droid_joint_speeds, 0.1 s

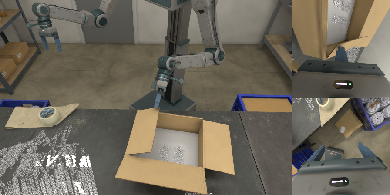R joints 43 6 74 19 -110 168, 723 -247 283, 12 22 -97, 28 -94 -18, 110. L joints -3 26 113 0 -71 140, 550 431 195, 63 32 -71, 51 51 69, 0. Torso joints 920. Camera 1031 886 924, -47 -52 -71, -73 68 -1

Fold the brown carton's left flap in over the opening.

[0.00, 0.00, 0.00, 0.00, 0.00, 0.00, 0.00, -0.47, 0.56, 0.35, 0.03, -0.15, -0.06, 1.00, 0.000]
